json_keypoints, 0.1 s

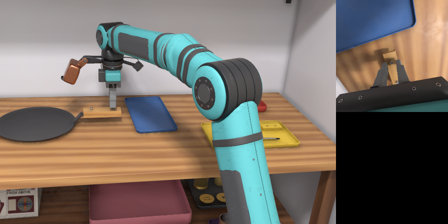R 722 477 76, 0 0 -100, -97 -22 0, 22. Camera -545 247 636, 91 3 -42, 6 -100 6
{"arm": {"points": [721.9, 477.8, 195.5, 742.5, 482.0, 75.5, 701.6, 472.6, 75.5]}}

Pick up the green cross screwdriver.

{"arm": {"points": [708.0, 442.7, 215.7, 734.4, 430.1, 96.9, 687.2, 438.0, 95.2]}}
